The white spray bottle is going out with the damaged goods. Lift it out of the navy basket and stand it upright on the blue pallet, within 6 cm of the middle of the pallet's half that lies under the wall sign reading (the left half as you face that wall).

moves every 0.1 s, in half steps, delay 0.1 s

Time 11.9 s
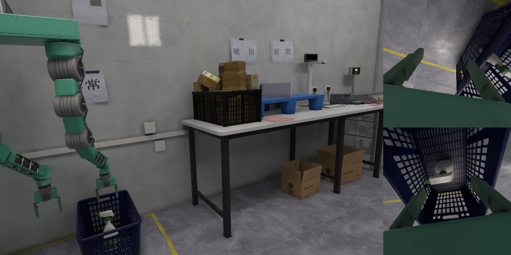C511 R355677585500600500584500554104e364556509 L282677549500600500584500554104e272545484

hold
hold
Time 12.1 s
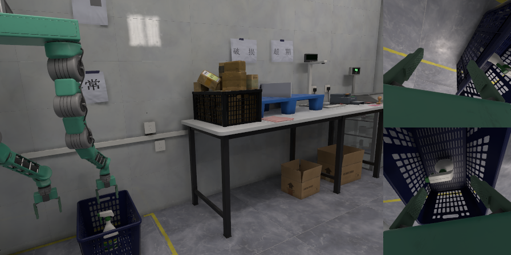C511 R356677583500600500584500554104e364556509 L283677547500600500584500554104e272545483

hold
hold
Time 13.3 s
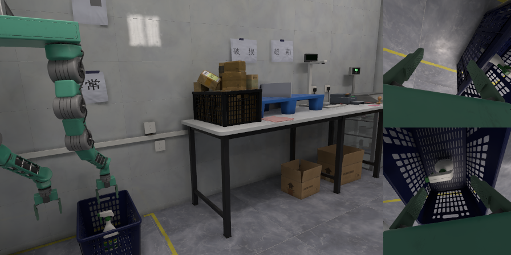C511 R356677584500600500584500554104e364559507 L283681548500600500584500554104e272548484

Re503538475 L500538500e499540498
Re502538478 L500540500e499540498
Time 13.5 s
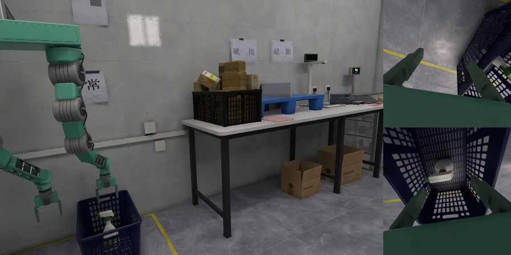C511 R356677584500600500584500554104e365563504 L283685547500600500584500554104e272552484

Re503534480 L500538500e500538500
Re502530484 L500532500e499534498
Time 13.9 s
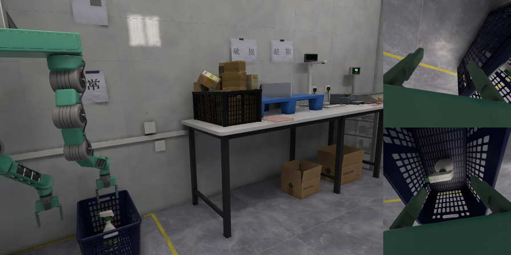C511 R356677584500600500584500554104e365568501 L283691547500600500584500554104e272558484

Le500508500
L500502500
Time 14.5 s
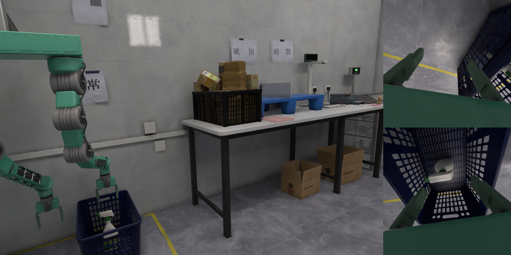C511 R356677584500600501585500553104e365570500 L283692548500600500584500554104e273560484

R494506496506526498500
R495506498508534499500
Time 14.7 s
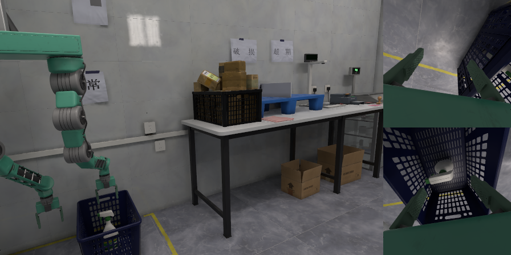C511 R355678584501600502588499548104e365570499 L283692548500600500584500554104e273560484

R496506500510538498500
R497506497509540496500
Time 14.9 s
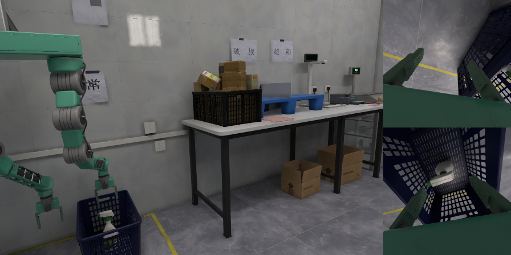C511 R355678584502600505593497536104e365570498 L283692547500600500584500554104e273560484

R497506497507540497500
R497506499508540499500
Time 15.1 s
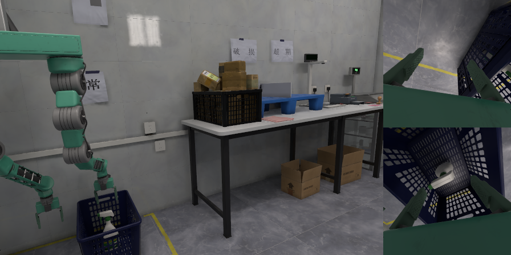C511 R354679583504600508598494519104e366570496 L283692547500600500584500554104e273560484

R497506499510540498500
R497506497510540498500
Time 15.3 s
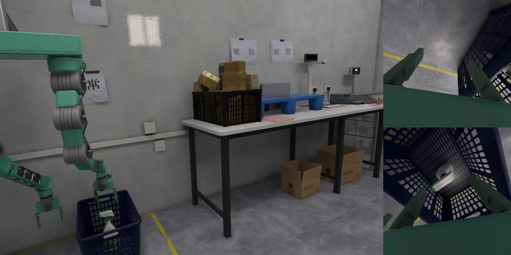C511 R354679583505599510599494508104e366570496 L283692548500600500584500554104e273560484

R496506495509540496500
R497506497509538496500
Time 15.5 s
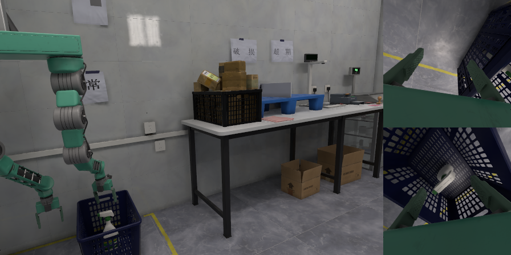C511 R354680583508599512600493494104e367570495 L283692548500600500584500554104e273560484

R497504499510538498500
R497504499510540498500
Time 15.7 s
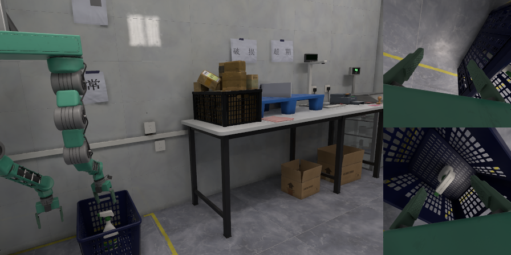C511 R354680583511598514598492481104e367570495 L283692547500600500584500554104e273560484

R499506496508540499500
R499506496507540497500
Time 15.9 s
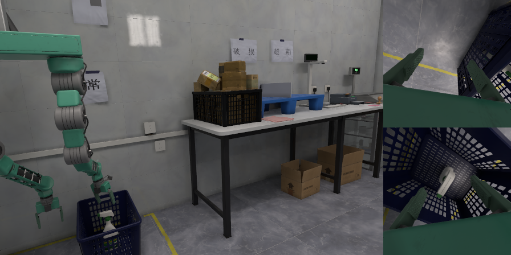C511 R353681582514598516593492463104e367570495 L283692548500600500584500554104e273560484

R497504497509540496500
R497504497509540496500
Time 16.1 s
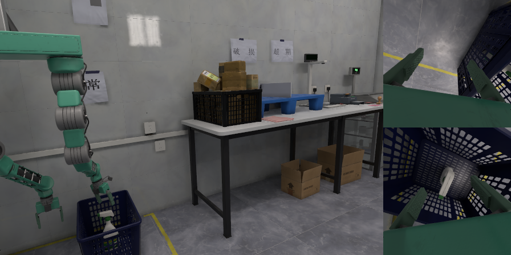C511 R353681582517597516588492453104e368570495 L283692547500600500584500554104e273560484

R498506494510540498500
R498506494508540499500
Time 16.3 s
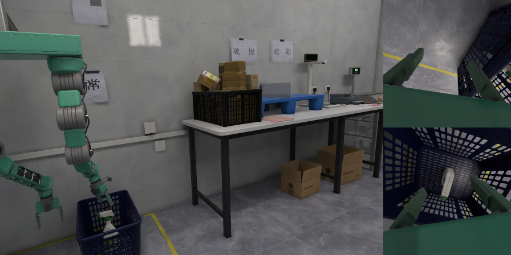C511 R353682582520596517581493441104e368570496 L283692548500600500584500554104e273560484

R498506494508540499500
R499504496509540496500
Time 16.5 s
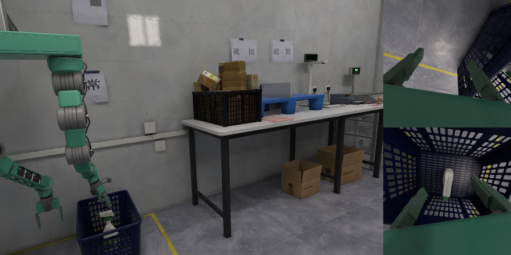C511 R353682581523596517571495430104e368570496 L283692547500600500584500554104e273560484

R499504496509538496500
R496504495508536499500
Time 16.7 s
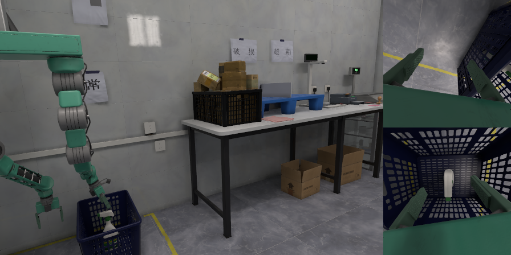C511 R353683581527595516561496421104e367570498 L283692548500600500584500554104e273560484

R496506495506530500500
R498506494506524498500
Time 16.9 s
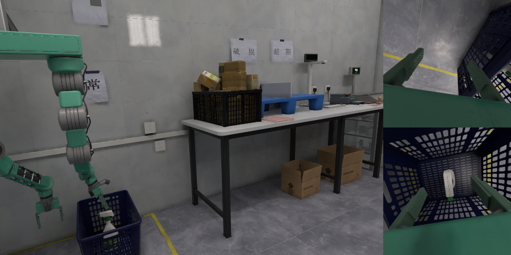C511 R352683580529594516551499414104e367571499 L283692548500600500584500554104e273560484

hold
hold
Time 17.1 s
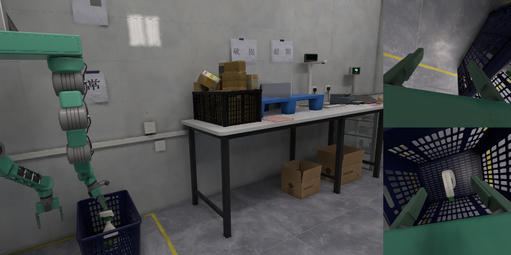C511 R352684580531594515544500410104e367571500 L283692548500600500584500554104e273560484

hold
R497520497500502500460
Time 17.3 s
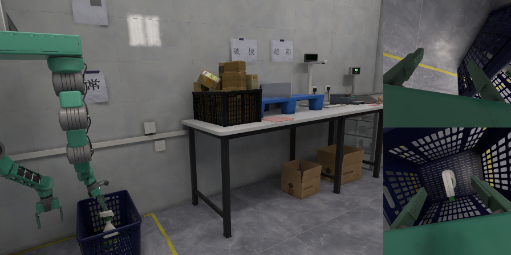C511 R352684580531594515544500410104e367571500 L283692548500600500584500554104e273560484

R494542496500502500460
R497562497498502501460
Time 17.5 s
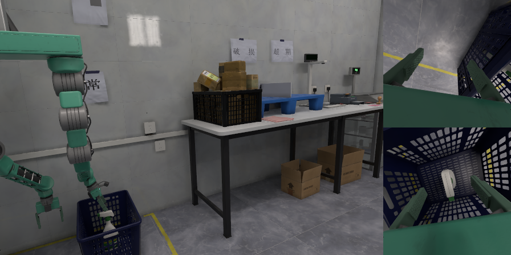C511 R351688579531594515543500410104e365571503 L283692547500600500584500554104e273560484

R500570500
R508566503501502502500
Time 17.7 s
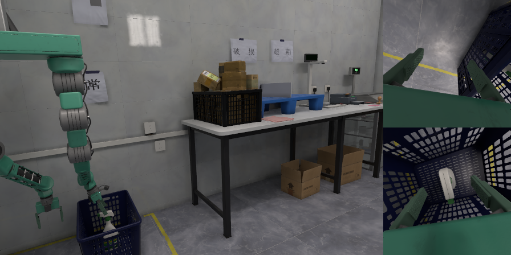C511 R351693579531594514543499410104e364571505 L283692547500600500584500554104e273560484

R512556504501502502460
R512538504500500500460
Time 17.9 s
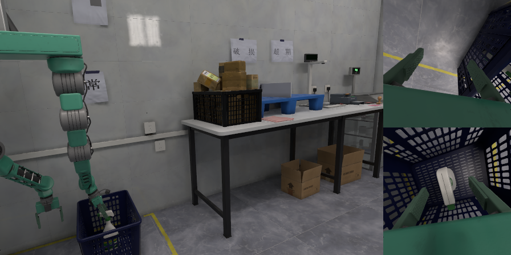C511 R353701580531594514542500409085e360571513 L283692548500600500584500554104e273560484

R508524503500500500460
R503512501500500500460
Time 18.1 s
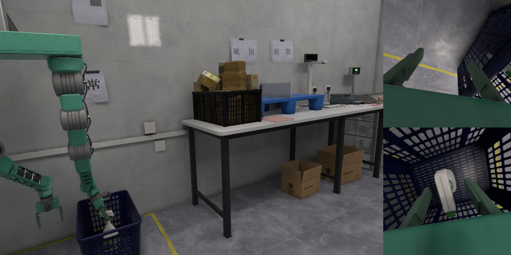C511 R353703580531594514542499409072e359571515 L283692548500600500584500554104e273560484

R502504499500500500460
R500500500500500500460
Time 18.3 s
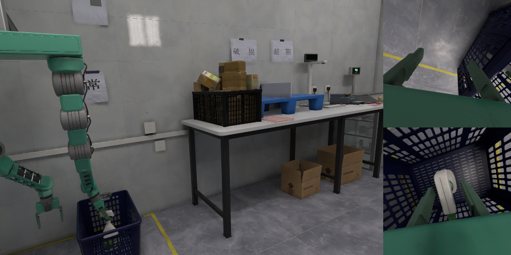C511 R354704580531594514542499409054e359571517 L283692548500600500584500554104e273560484

R500500500500500500460
R500500500500500500460
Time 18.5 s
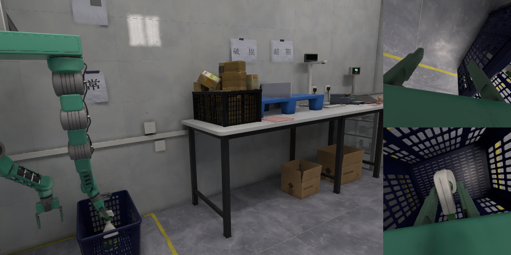C511 R354704580531594514542500409031e359571517 L283692547500600500584500554104e273560484

hold
hold
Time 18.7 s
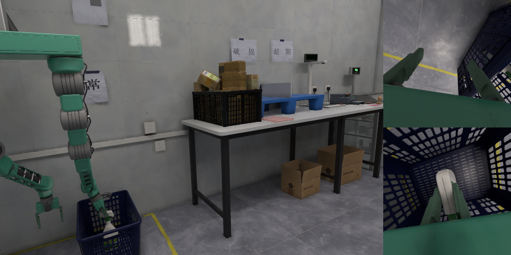C511 R354704580531594514542500409024e359571517 L283692548500600500584500554104e273560484

R499486498
R500472500
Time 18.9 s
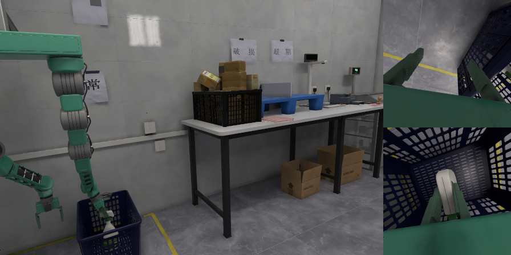C511 R354704580531594514542500409024e359571517 L283692548500600500584500554104e273560484

R500446504
R499426509
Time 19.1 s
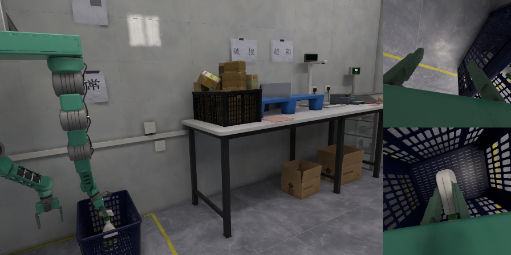C511 R354701579531594513542499409024e360571514 L283692547500600500584500554104e273560484

R500398506
R499384503
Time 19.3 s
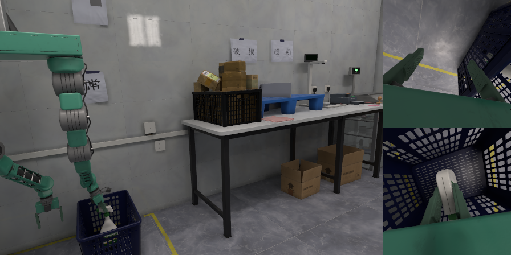C511 R353693580531594513542499409024e363571508 L283692547500600500584500554104e272560484

R501380502504498499500
R500380504504496499500
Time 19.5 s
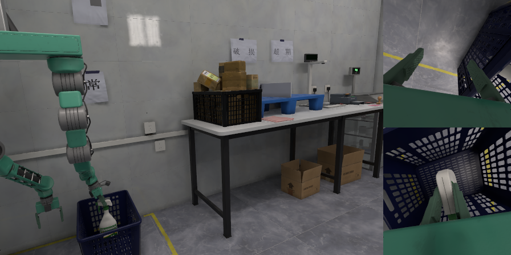C511 R353681579530594513542499409024e366571501 L283692547500600500584500554104e273560484

R500380506504494499500
R499378509504492499500
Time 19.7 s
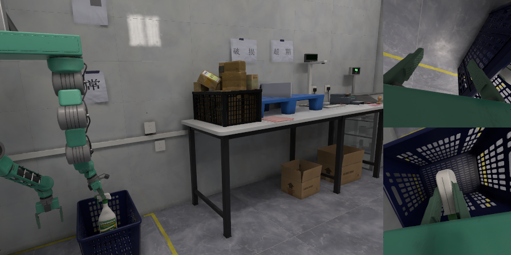C511 R353670579530594513544499410024e369569494 L283692547500600500584500554104e273560484

R501376508504490499500
R500378506502490499500
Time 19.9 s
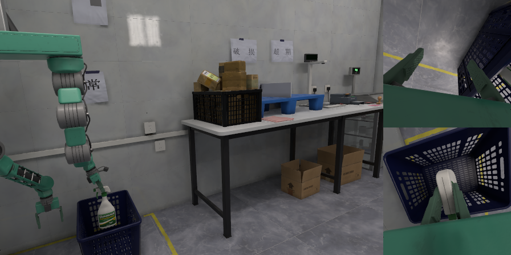C511 R353658579530594515546499411024e371567490 L283692547500600500584500554104e273560484

R502380506502490499500
R506378504504490499500
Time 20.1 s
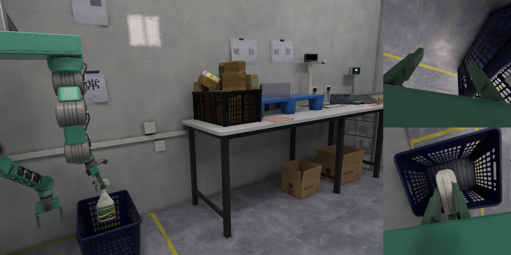C511 R353646579529594515549499413024e373565486 L283692547500600500584500554104e273560484

R512378504504490499500
R519380499504492499500
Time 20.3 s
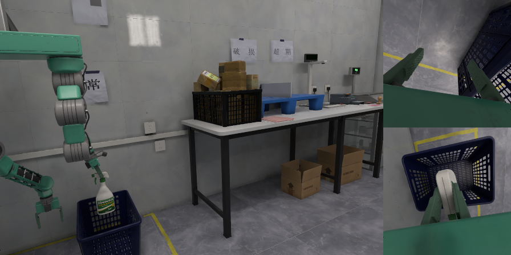C511 R354634579529594517553499415024e374564484 L283692547500600500584500554104e273560484

R529382497502490499500
R536384494504490499500e500488468
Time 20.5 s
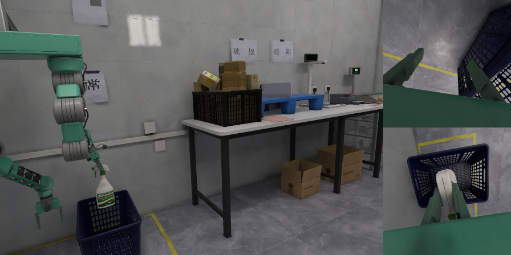C511 R356622579528594517555499417024e374562481 L283692547500600500584500554104e273560484

R546390492504490499500
R554392489504492499500
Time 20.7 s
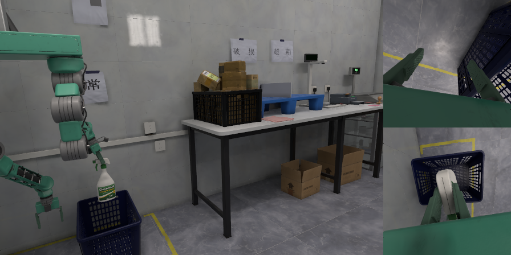C511 R360611578527594519558499419024e374560478 L283692547500600500584500554104e272560484

R561398487504492499500
R570402485504492499500e473490470
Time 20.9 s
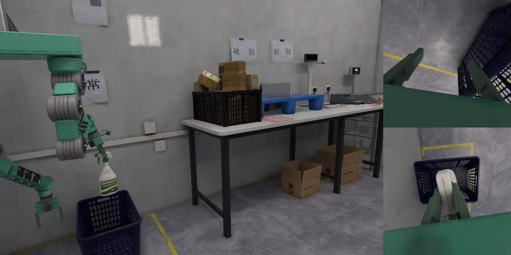C511 R365601576526595519561500421024e373559475 L283692547500600500584500554104e272560483

R577406482503490497500e464496475 Le501498502
R581412481501490497500
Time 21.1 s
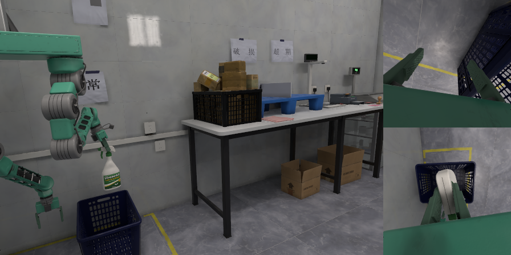C511 R372592574525595521563500423024e370557471 L283692547500600500584500554104e272561483

R584414480503490497500
R587416481504492499500
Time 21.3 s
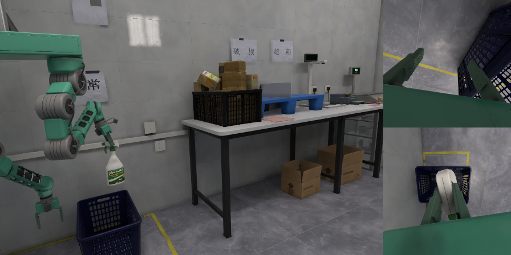C511 R380584572524595521566500425024e366557470 L283692547500600500584500554104e272560484

R586416479503492497500
R586416479501492497500
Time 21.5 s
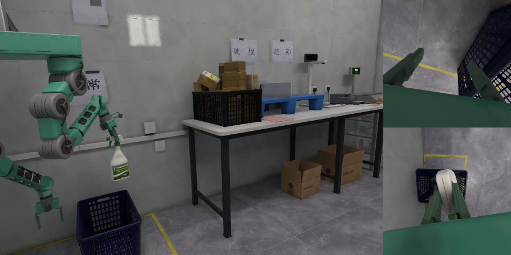C511 R389576569523595523569501427024e360556470 L283692547500600500584500554104e272560484

R586416479503492497500
R585418481503492497500
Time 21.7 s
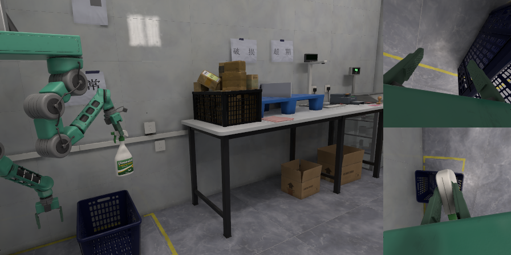C511 R400566566522595523572501430024e353555478 L282692547500600500584500554104e272560484

R581424481503492497500
R572430482
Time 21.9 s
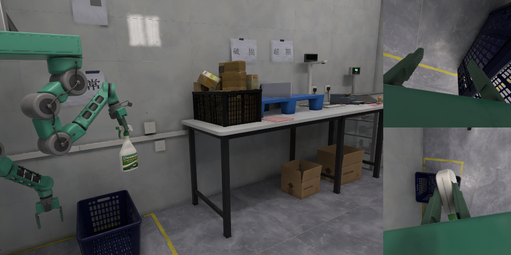C511 R406560565522595524573501432024e352555481 L282692547500600500584500554104e272560484

R559442485501498497500
R541456490
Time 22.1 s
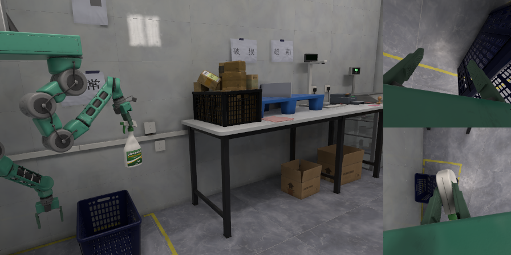C511 R413554563522594525574501433024e352552487 L283692547500600500584500554104e272560484

R522476496
hold
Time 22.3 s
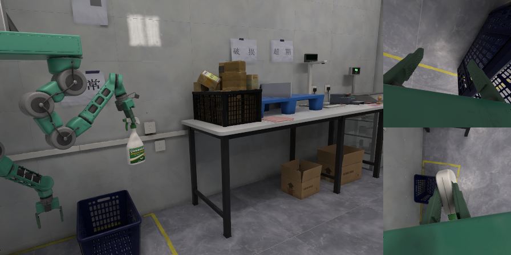C511 R417550562522594525574500433024e353550491 L283692547500600500584500554104e272560484

hold
hold
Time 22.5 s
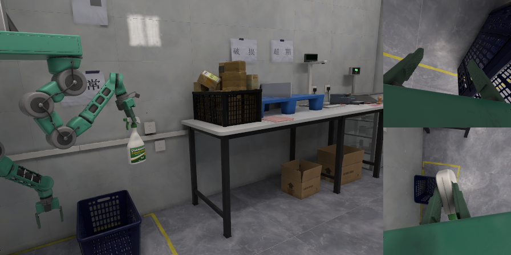C511 R417550562522594525574500433024e353550491 L282692547500600500584500554104e272560484

hold
L503498501
R500488500e500494500 L503492501e500492500
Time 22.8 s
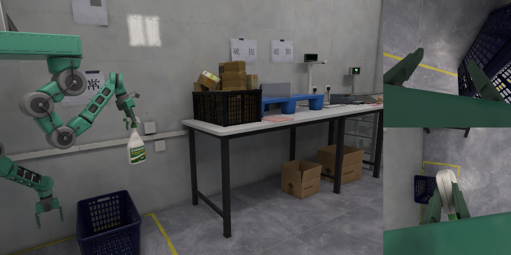C511 R417550562522594525574500433024e353550491 L282692547500600500584500554104e272560484

R500480500e500484500 L500484500e501482502
R503468501e500474500 L501476502e500472504
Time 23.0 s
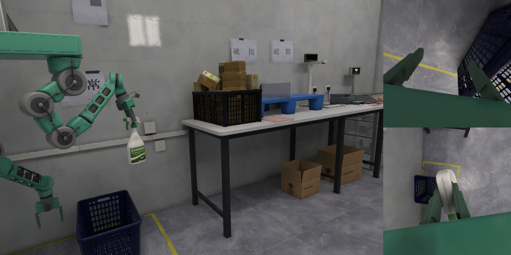C511 R416550562522594525574500433024e354550491 L283692547500600500584500554104e272560483

R503462501502500499500e500466500 L501468502e501466502
R500456500e500460500 L503460501e499460498
